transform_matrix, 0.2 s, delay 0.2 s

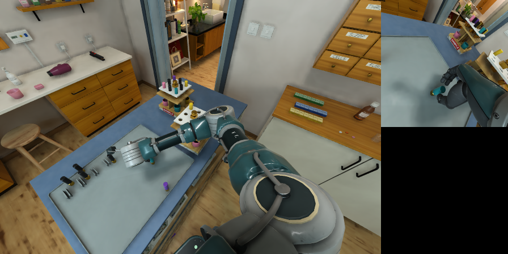R 551 -129 82, 0 1 -100, 70 -72 0, 30, tips 15 24 124, 24 69 125, 6 70 125, -10 40 66, -21 39 59. Base. Head -39 48. Camera 158 -53 712, 50 -42 -76, -63 -78 2
matrix: 0.718 0.696 0.002 0.551 0.696 -0.718 0.005 -0.129 0.005 -0.002 -1.000 0.082; gripper: 0.030; thumb: 0.015 0.024 0.124; index: 0.024 0.069 0.125; middle: 0.006 0.070 0.125; ring: -0.010 0.040 0.066; little: -0.021 0.039 0.059
base: 0.000 0.000 0.000
head: -0.683 0.837

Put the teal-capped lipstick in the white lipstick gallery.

matrix: 0.718 0.696 0.003 0.551 0.696 -0.718 0.006 -0.129 0.006 -0.002 -1.000 0.071; gripper: 0.018; thumb: 0.015 0.027 0.124; middle: 0.007 0.066 0.125
